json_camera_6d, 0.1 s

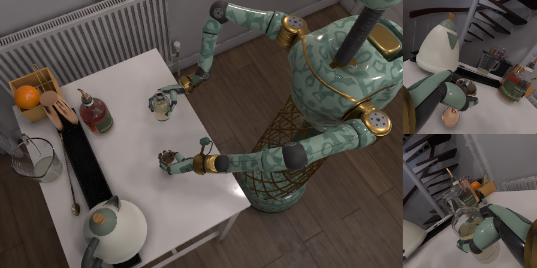R -141 -79 1141, -32 94 -15, -95 -30 13, 40, tips 12 14 103, 18 65 104, 4 68 105. L -119 65 1056, -65 -46 61, 70 -67 25, 0, tips 12 -32 104, 17 -48 104, 3 -43 104. Camera 1084, 2 -42 -91
{"right": {"position": [-0.141, -0.079, 1.141], "rotation": [-0.073, -0.184, -0.980, -0.945, -0.300, 0.127], "gripper": 0.040, "thumb": [0.012, 0.014, 0.103], "index": [0.018, 0.065, 0.104], "middle": [0.004, 0.068, 0.105]}, "left": {"position": [-0.119, 0.065, 1.056], "rotation": [-0.292, -0.587, -0.755, 0.704, -0.666, 0.246], "gripper": 0.000, "thumb": [0.012, -0.032, 0.104], "index": [0.017, -0.048, 0.104], "middle": [0.003, -0.043, 0.104]}}

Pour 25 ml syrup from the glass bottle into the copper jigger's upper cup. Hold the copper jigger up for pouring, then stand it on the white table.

{"right": {"position": [-0.140, -0.074, 1.152], "rotation": [-0.072, -0.182, -0.981, -0.945, -0.302, 0.126], "gripper": 0.025, "thumb": [0.017, 0.053, 0.090], "index": [0.017, 0.040, 0.097], "middle": [0.004, 0.054, 0.101]}, "left": {"position": [-0.120, 0.067, 1.062], "rotation": [-0.292, -0.588, -0.754, 0.704, -0.666, 0.246], "gripper": 0.000, "thumb": [0.013, -0.039, 0.102], "index": [0.018, -0.044, 0.103], "middle": [0.004, -0.043, 0.104]}}
